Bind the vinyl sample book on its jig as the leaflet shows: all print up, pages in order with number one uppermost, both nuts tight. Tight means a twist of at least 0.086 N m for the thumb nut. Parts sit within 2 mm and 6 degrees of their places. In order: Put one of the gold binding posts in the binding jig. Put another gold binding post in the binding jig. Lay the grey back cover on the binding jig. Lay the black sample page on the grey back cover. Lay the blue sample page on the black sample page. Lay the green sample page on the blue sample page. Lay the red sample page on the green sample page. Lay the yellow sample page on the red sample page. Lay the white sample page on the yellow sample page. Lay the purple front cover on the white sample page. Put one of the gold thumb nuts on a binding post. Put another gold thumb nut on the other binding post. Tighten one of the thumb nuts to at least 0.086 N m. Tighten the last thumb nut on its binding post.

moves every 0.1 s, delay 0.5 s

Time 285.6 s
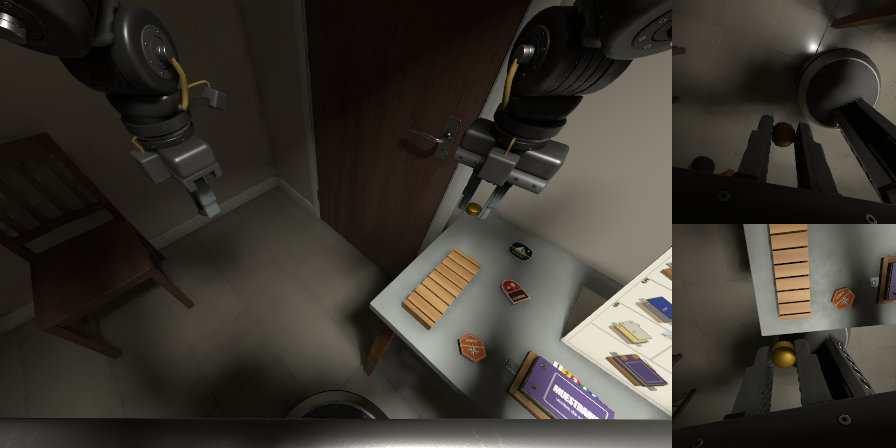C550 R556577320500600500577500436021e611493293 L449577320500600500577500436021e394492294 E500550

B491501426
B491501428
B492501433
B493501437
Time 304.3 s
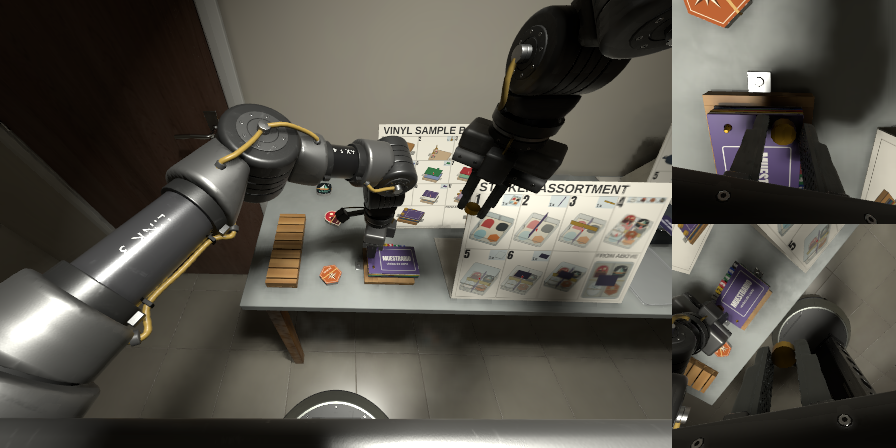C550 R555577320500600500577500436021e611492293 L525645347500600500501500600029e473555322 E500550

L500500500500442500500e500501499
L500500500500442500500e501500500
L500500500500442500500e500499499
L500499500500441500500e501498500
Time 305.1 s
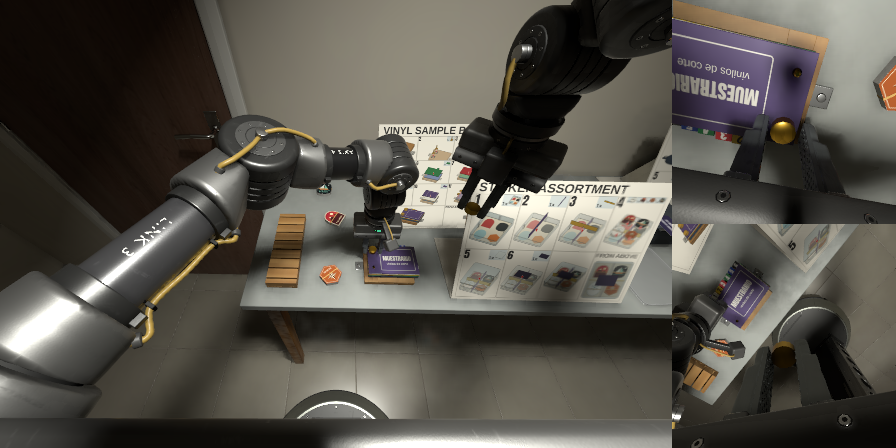C550 R555577320500600500577500436021e611492293 L525646347500600500402500480029e473555322 E500550

L500499500500441500500e500499499
L500499500500441500500e500499499
L500499499500446500471e501498500
L499499499500466500500
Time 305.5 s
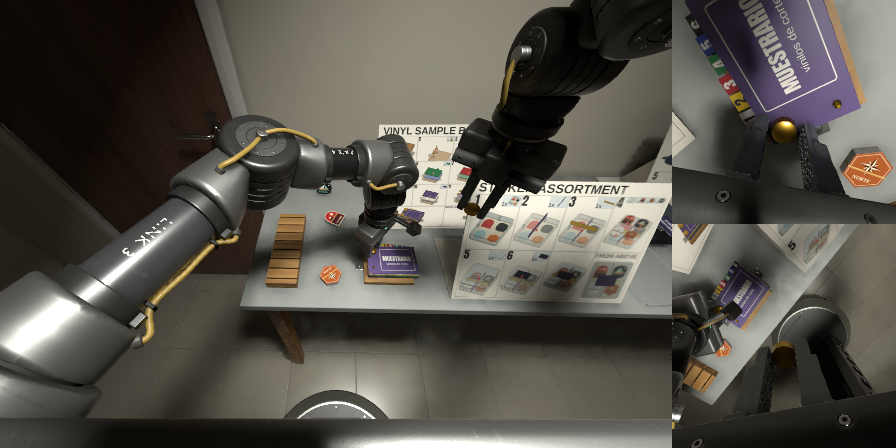C550 R555577320500600500577500436021e611493293 L525646347500600500454500411029e473556322 E500550

L500500500500488500500
hold
hold
hold
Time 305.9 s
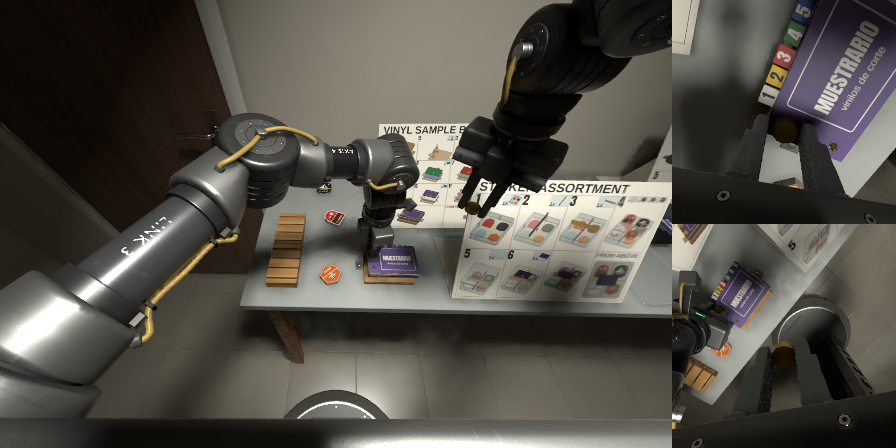C550 R555576320500600500577500436021e611492293 L525645347500600500539500408029e473555322 E500550

L500500500500525500500
L500500500500550500500
L500500500500558500500
L499500500500558500500
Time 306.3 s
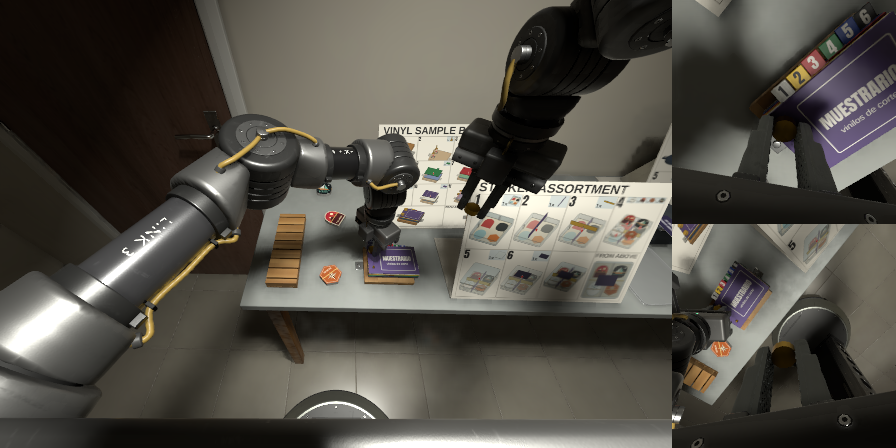C550 R555577320500600500577500436021e611493294 L525645347500600500556500417021e474555322 E500550

L499500500500559500500
L499500499500559500500e501494499
L500500499500558501500e502500500
L499500499500559501500e501500500
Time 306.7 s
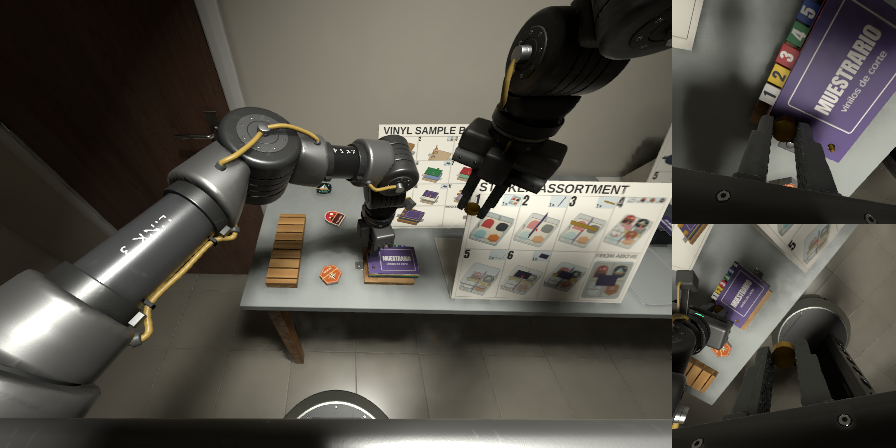C550 R555577320500600500577500436021e611493293 L525645347500600500501500400021e474552322 E500550

L499500499500557500500e499500500
L499500499499559500500e500500500
L499500499499559501500e502501500
L499501500500559501500e501503501
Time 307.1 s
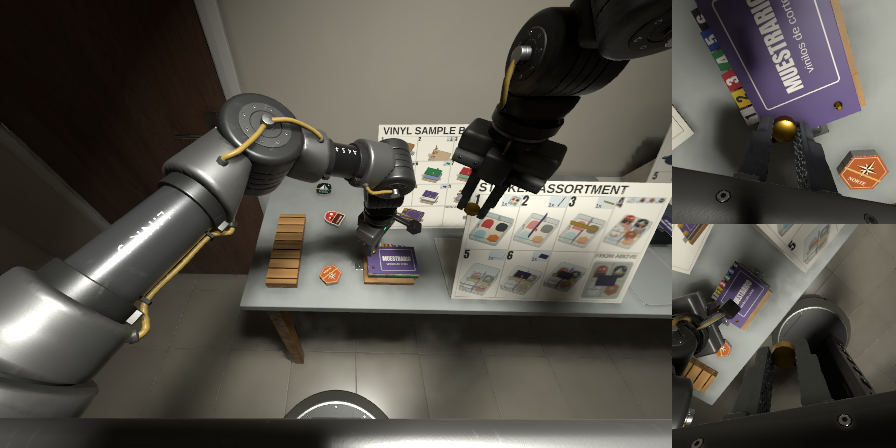C550 R555577320500600500577500436021e611493293 L525645347500600501422500437021e475549321 E500550

L498501500500558500500e499501500
L498501500500559500500e498500502
L498501500500558500500e499502500
L498501500500559501500e501501500
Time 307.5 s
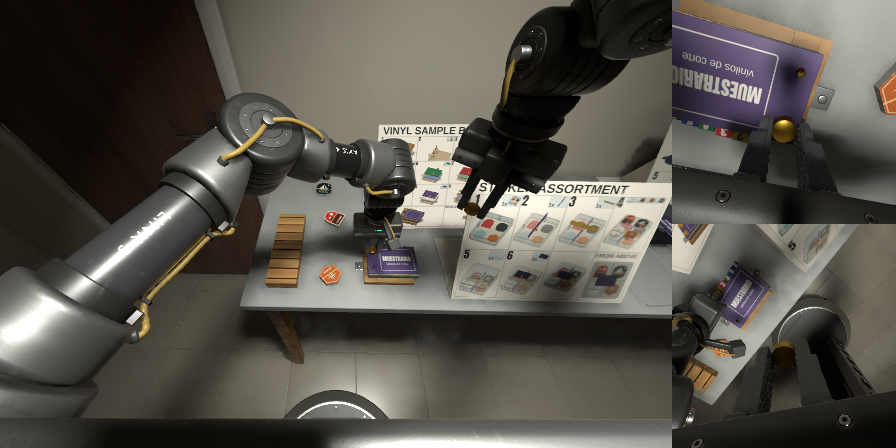C550 R555577320500600500577500436021e610493293 L525645347500600500402500520021e475549321 E500550

L498500500500559501500e501499500
L498500500500558500500e499500500
L498501500500558500500e499501500
L498501500500559500500e500499500
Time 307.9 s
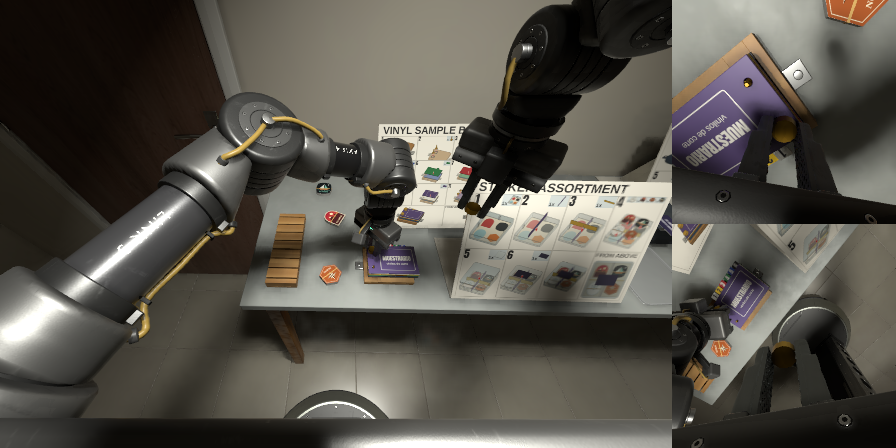C550 R555577320500600500577500436021e610493293 L525645347500600500453500588021e475549322 E500550

L499500500500558500500
L499500501500555501510
L498500501500533501508
L498500501500512500500
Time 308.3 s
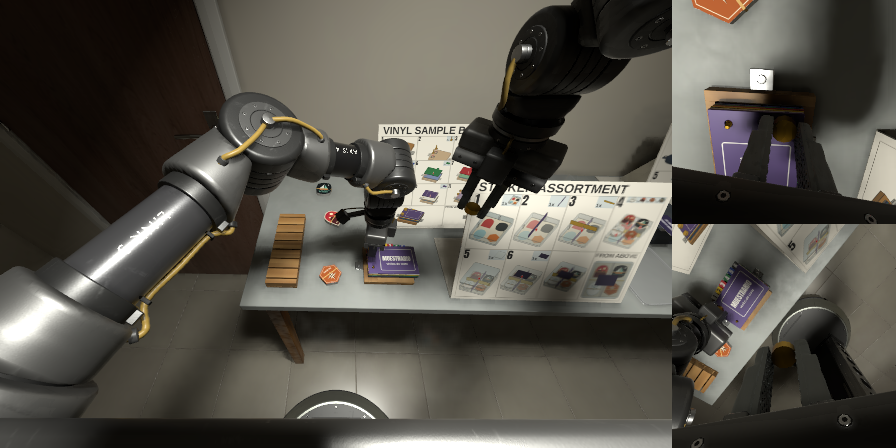C550 R555577320500600500577500436021e610492293 L525645347500600500540500592021e474549321 E500550

hold
L500500500500496500500
L501500499500476500500
L501500499500454500500
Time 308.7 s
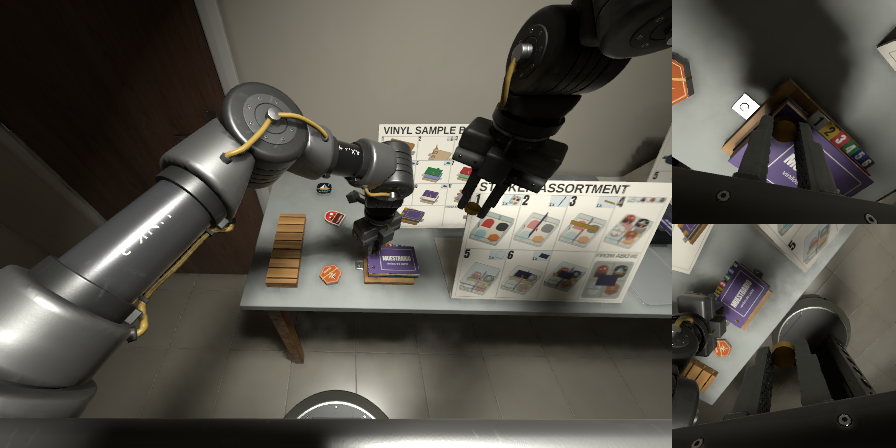C550 R555577320500600500577500436021e610492293 L525645347500600500591500542023e476545321 E500550

L500500500500444500500
L499500501500443501500
L499500500500443500500
L500500500500443500500
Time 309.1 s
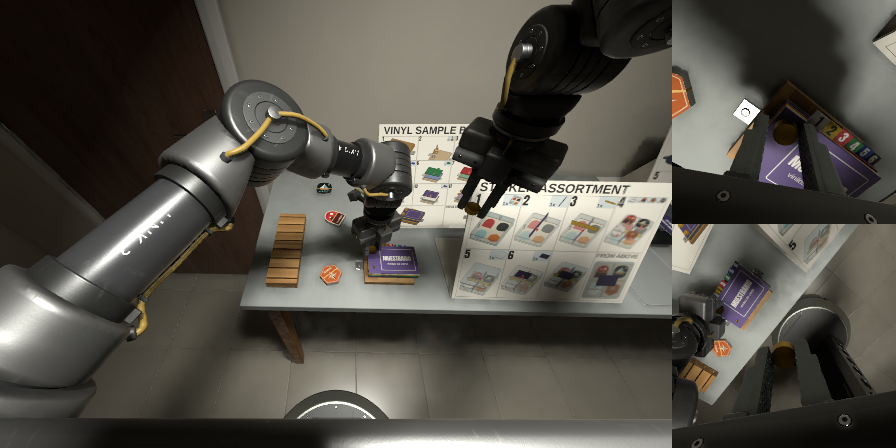C550 R555577320500600500577500436021e611492293 L525645347500600500585500553029e476546321 E500550

L500500500500443500500
L500500500500444500500e500504501
L500500500500443500500e500499500
L500500500500443500500e500500500
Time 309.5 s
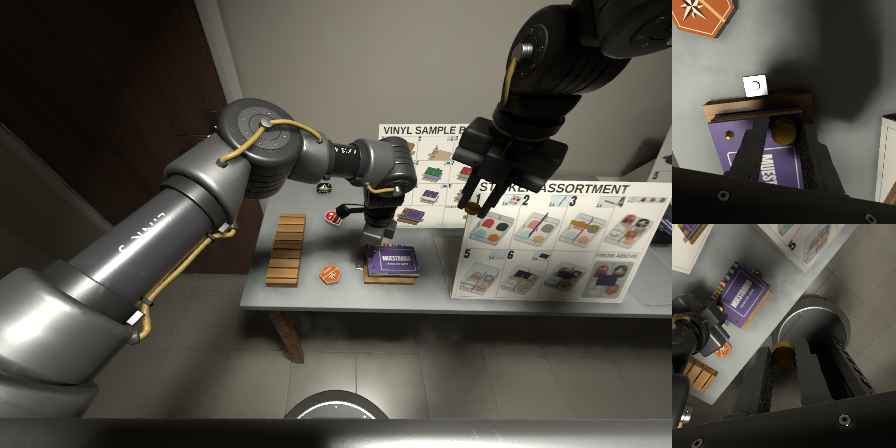C550 R555577320500600500577500436021e611492293 L525645347500600500515500599029e474552322 E500550

L500500499500444500500e501500501
L500499500500443500500e501497500
L500500500500443500500e501500500
L499500500500442501500e502502499
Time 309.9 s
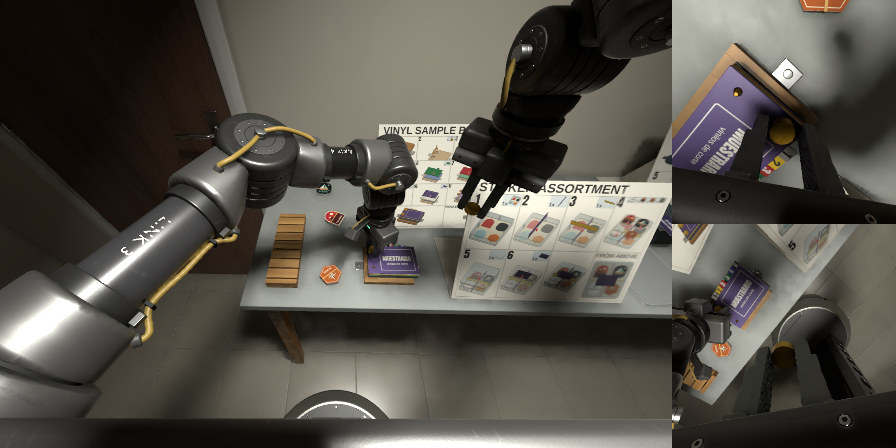C550 R555577320500600500577500436021e611493293 L525645347500600500434500575029e473555322 E500550

L499500500500443500500e500501501
L500500499500443500500e500500500
L500500499500443500500e500500499
L500500500500443500500e501501500
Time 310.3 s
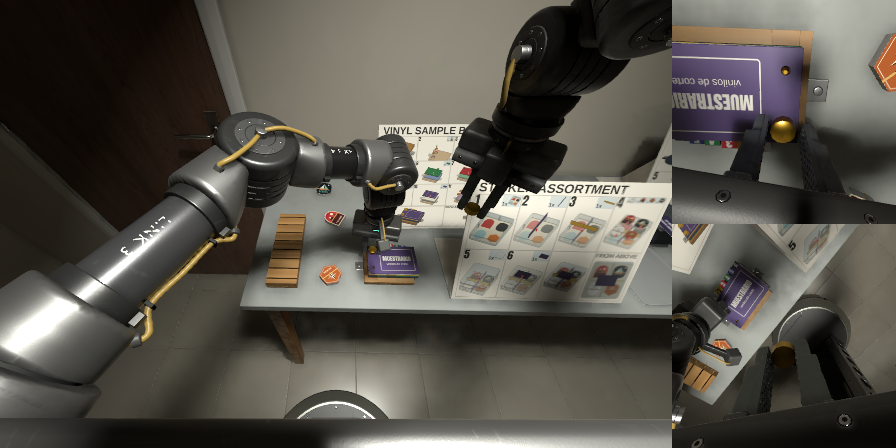C550 R555577320500600500577500436021e611493293 L525645347500600500400500499029e473555322 E500550

L500499500500442500500e501499500
L500499500500443500500e501500500
L500500500500444500500e501501500
L500500499500446500471e501499500
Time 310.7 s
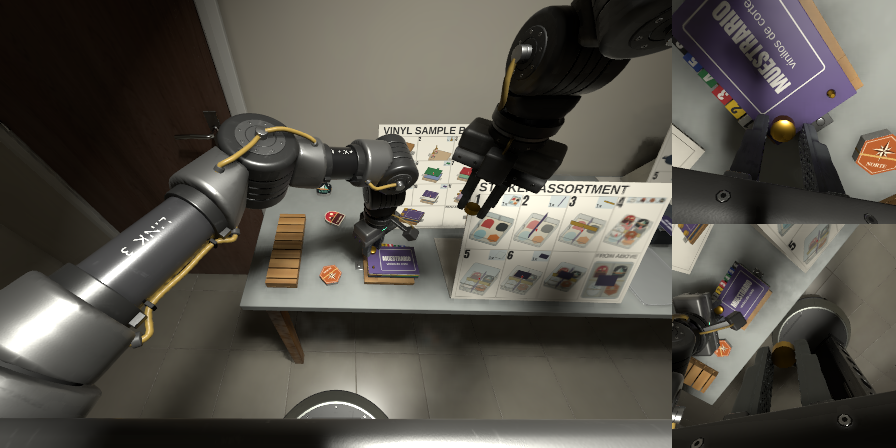C550 R555577320500600500577500436021e611492293 L525645347500600500436500423029e473555322 E500550

L500499499500467500500
hold
L500500500
hold
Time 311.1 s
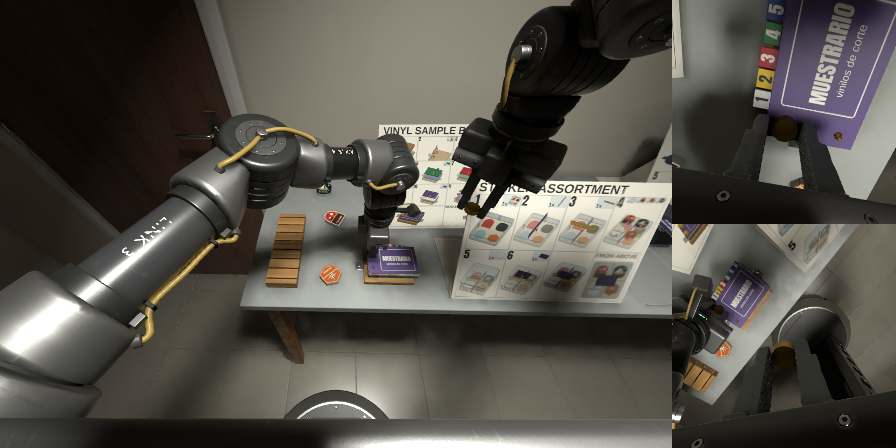C550 R555577320500600500577500436021e611492293 L525645347500600500518500402029e473555322 E500550

hold
L500500500500524500500
L500500500500549500500
L500500500500558500500e504483499
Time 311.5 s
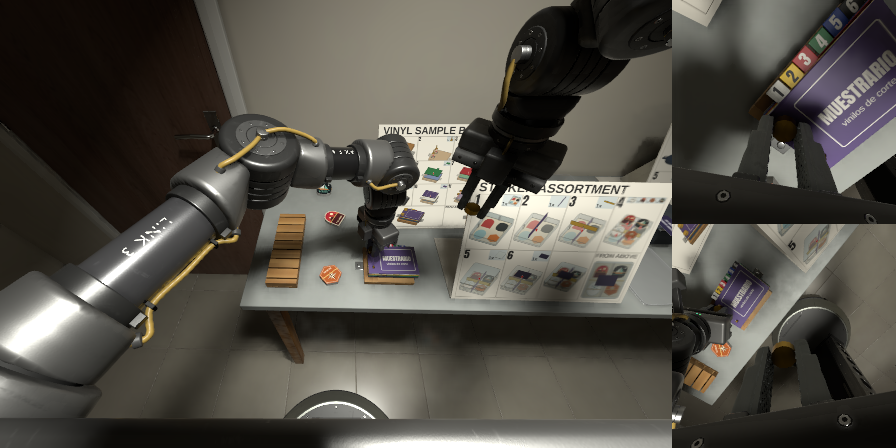C550 R555577320500600500577500436021e611493293 L525645347500600500545500411021e474555322 E500550

L500500500500558500500
L500500499500558500500e502491499
L500500499500557500500e500498500
L499500499499559500500e499502501
L499500499499559500500e499503501
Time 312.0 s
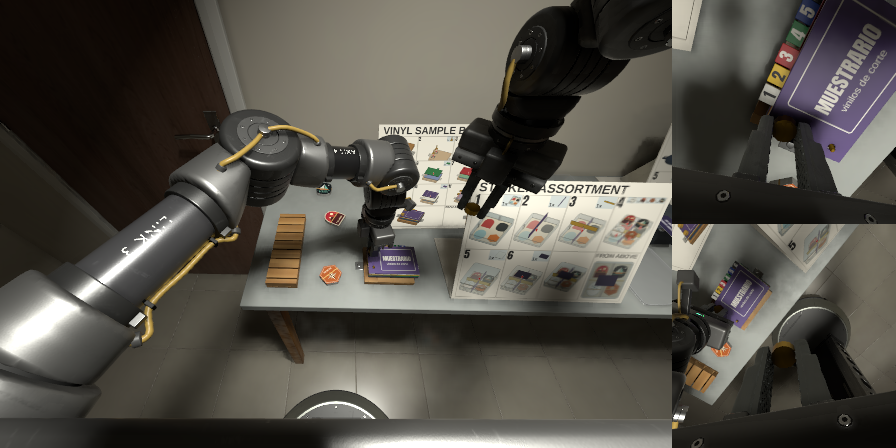C550 R555577320500600500577500436021e611493293 L525645347500600500500500400021e475551322 E500550

L499500499500559500500e500501499
L499500499500558500500e500502499
L499500499500558501500e501503500
L499500499500558500500
